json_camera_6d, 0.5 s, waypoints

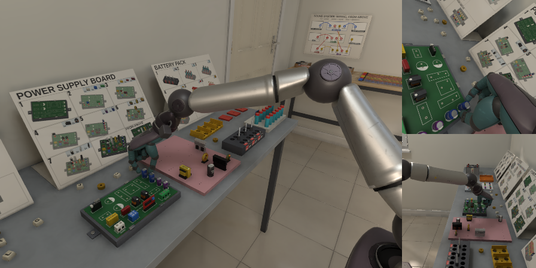R -171 106 722, -3 90 43, -100 -5 3, 11, tips 15 28 124, 16 63 125, 7 45 63, -10 42 56, -22 42 51. Base. Camera 1251, 2 -89 -45
{"arm": {"position": [-0.171, 0.106, 0.722], "rotation": [-0.049, 0.429, -0.902, -0.998, -0.051, 0.030], "gripper": 0.011, "thumb": [0.015, 0.028, 0.124], "index": [0.016, 0.063, 0.125], "middle": [0.007, 0.045, 0.063], "ring": [-0.010, 0.042, 0.056], "little": [-0.022, 0.042, 0.051]}, "base": [0.000, 0.000, 0.000]}

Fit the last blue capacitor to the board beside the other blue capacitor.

{"arm": {"position": [-0.171, 0.093, 0.714], "rotation": [-0.049, 0.429, -0.902, -0.998, -0.051, 0.030], "gripper": 0.005, "thumb": [0.015, 0.034, 0.124], "index": [0.016, 0.060, 0.125], "middle": [0.007, 0.043, 0.074], "ring": [-0.010, 0.041, 0.066], "little": [-0.021, 0.039, 0.059]}, "base": [0.000, 0.000, 0.000]}
